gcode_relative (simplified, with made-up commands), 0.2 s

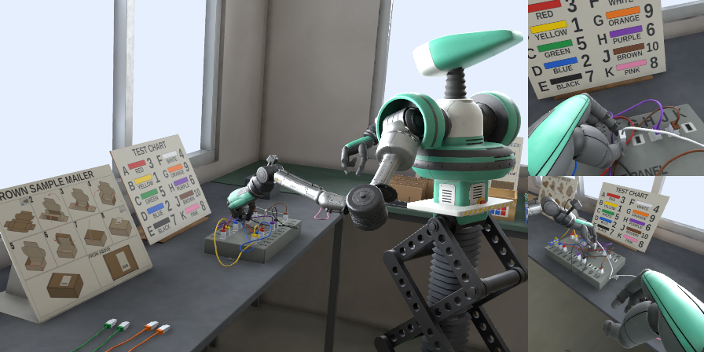R 345 83 200, -36 35 -87, 69 72 1, 10, tips 15 29 124, 15 64 125, 7 43 74, -10 41 66, -21 39 60. L 435 467 73, 26 -39 -88, -80 -59 2, 2, tips 14 -34 124, 16 -58 126, 7 -44 65, -10 -42 58, -22 -41 52. Base. Camera -1125 1715 635, 75 -63 -21, -64 -77 6

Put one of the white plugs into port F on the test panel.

T1 G91 G1 X0.0 Y0.0 Z0.0 A0.0 B0.0 C0.0 S9.5
T2 G91 G1 X-0.2 Y0.0 Z-3.4 A-0.1 B-0.2 C-0.2 S0.0
